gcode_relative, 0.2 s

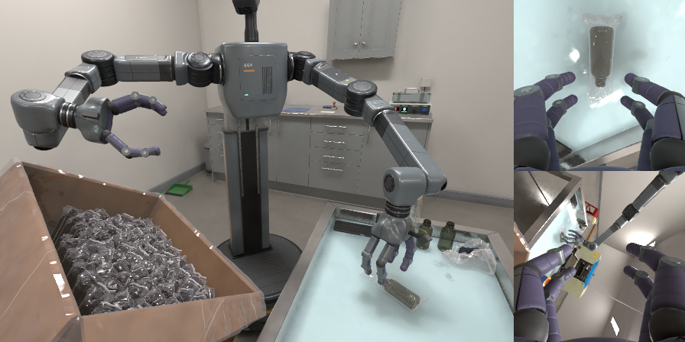R 505 -415 478, 10 96 -25, -38 27 89, 89, tips 22 -54 176, 22 54 176, -22 54 176, -22 -54 176. L 765 155 69, 2 -4 -100, 21 -98 4, 81, tips 22 51 176, 22 -49 176, -22 -49 176, -22 50 176. Camera 1244 -386 619, -89 29 -36, 32 95 -3

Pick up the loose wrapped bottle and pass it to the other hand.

T1 G91 G1 X0.0 Y0.0 Z0.0 A0.0 B0.0 C0.0 S89.4
T2 G91 G1 X-3.6 Y-2.5 Z-18.5 A0.3 B0.2 C0.0 S73.2
T2 M100 (thumb) 0.0 -3.0 0.0
T2 M100 (index) 0.0 2.9 0.0
T2 M100 (middle) 0.0 2.9 0.0
T2 M100 (ring) 0.0 -2.9 0.0
